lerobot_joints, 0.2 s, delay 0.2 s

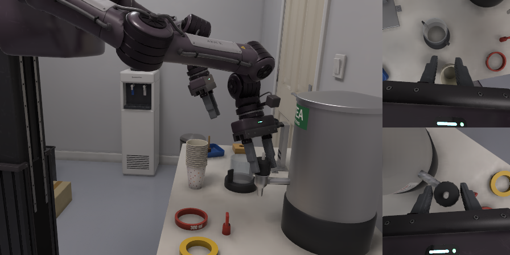R joints 62 2 -70 49 -80 -57 -7, 602 -62 177, 30 -30 -91, -72 -70 0, 50. L joints 57 55 -71 121 -74 -39 -45, 458 169 249, 41 -7 -91, -16 -99 0, 30. Torso joints 901. Base. Camera 528 -835 475, -14 96 -26, 99 15 3
{"right_j1.pos": 62.5, "right_j2.pos": 1.9, "right_j3.pos": -70.2, "right_j4.pos": 48.5, "right_j5.pos": -79.7, "right_j6.pos": -57.4, "right_j7.pos": -7.1, "right_grip.pos": 45, "left_j1.pos": 56.9, "left_j2.pos": 54.8, "left_j3.pos": -70.9, "left_j4.pos": 121.2, "left_j5.pos": -73.5, "left_j6.pos": -39.3, "left_j7.pos": -45.3, "left_grip.pos": 28, "t1.pos": 900.7, "forward.pos": 0.0, "left.pos": 0.0, "turn_left.pos": 0.0}

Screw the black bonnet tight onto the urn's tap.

{"right_j1.pos": 64.9, "right_j2.pos": 22.5, "right_j3.pos": -83.6, "right_j4.pos": 76.1, "right_j5.pos": -58.4, "right_j6.pos": -38.5, "right_j7.pos": -54.0, "right_grip.pos": 45, "left_j1.pos": 56.9, "left_j2.pos": 55.0, "left_j3.pos": -70.9, "left_j4.pos": 121.1, "left_j5.pos": -73.4, "left_j6.pos": -39.2, "left_j7.pos": -45.5, "left_grip.pos": 28, "t1.pos": 900.7, "forward.pos": -0.1, "left.pos": -0.1, "turn_left.pos": 0.0}
